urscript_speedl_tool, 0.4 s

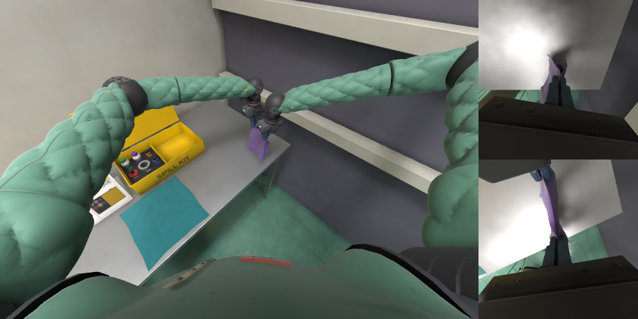R 134 582 592, -7 99 11, 86 0 51, 3. L 79 582 688, 6 99 -10, 86 0 51, 2. Base. Head -5 52. Camera 751, 0 79 61, 100 0 0

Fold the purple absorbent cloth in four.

speedl(in_tool([-0.010, 0.037, 0.056, -0.11, 0.00, -0.01]), a=5) # right
rq_move(255) # right
speedl(in_tool([0.005, 0.035, 0.056, -0.13, 0.00, 0.00]), a=5) # left
rq_move(255) # left
set_base([0.000, 0.001, 0.005])
set_head([0.00, 0.00])
